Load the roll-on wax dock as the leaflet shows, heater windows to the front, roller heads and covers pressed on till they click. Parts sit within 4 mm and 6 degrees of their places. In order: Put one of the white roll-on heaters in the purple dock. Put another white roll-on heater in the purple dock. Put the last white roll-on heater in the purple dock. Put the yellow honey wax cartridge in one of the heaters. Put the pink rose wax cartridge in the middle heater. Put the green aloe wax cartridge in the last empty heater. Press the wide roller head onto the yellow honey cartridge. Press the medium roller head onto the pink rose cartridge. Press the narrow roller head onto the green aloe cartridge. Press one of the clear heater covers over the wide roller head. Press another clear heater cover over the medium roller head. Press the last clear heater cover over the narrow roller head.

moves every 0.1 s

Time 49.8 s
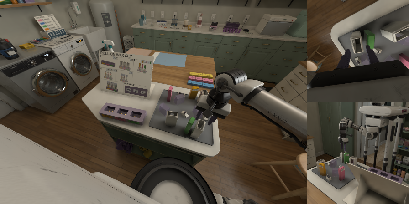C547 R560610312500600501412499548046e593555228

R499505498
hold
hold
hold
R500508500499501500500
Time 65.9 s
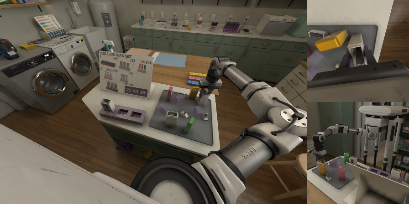C547 R585623371500600500600500490038e589565280

R500468500
R499455500
R499447500
R493447497500498500500
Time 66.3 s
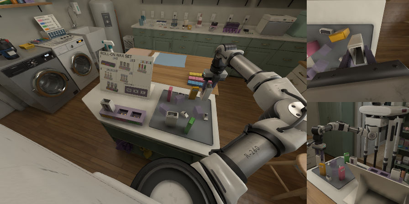C547 R585607371500600500600500490038e586557280

R484451491500495500500
R470462484500490500500
R456477476499486500500
R447490473499483501500
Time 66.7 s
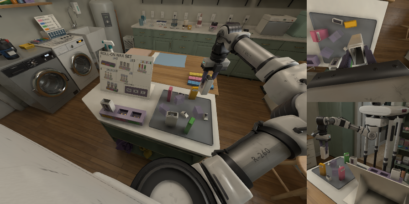C547 R573591364501600500600499504038e585548276

R443497472499482501500
R441500474499482501500
R441501476499482501500
R440501479500481501500
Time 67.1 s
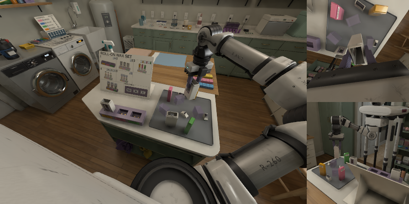C547 R552590354501600500596499526038e586546272

R439500480500481501500e496501511
R438500482499481501500
R438501485499481501500
R438501487500481500500
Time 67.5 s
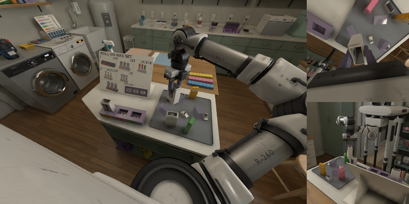C547 R524590345500600500584500555038e583545278

R438500489500482500500
R437499491500482501500
R437500493500481501500e473503541
R437500496500481500500e468512548
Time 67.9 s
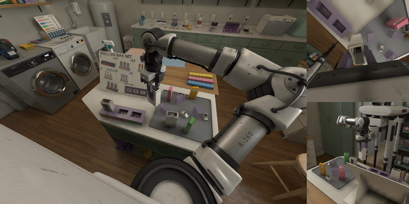C547 R498590341501600500566499575038e573544293

R436501498500482500500
R436505500499482501500
R436511502500482501500
R439521503500482500500
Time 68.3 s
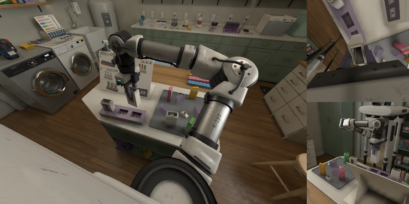C547 R471592340500600500543500590038e555546311

R444533505501484500500
R457539505501488501500
R474538504500492501500
R489530502
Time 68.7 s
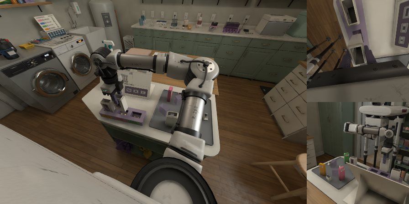C547 R453605342501600500527500596038e541552322

R498518501
R500508500
hold
hold
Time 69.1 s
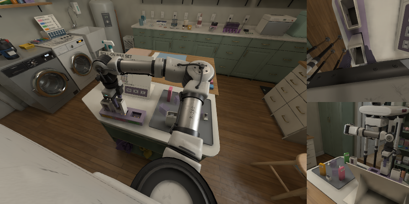C547 R451612342500600500525500597038e540555323

hold
R501501502500499500500
R502502503
R502503503500499501500
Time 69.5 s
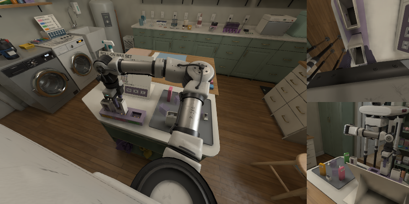C547 R452613343500600500524500597038e540555323

R501504502
R500506501
R500508500
R500510500
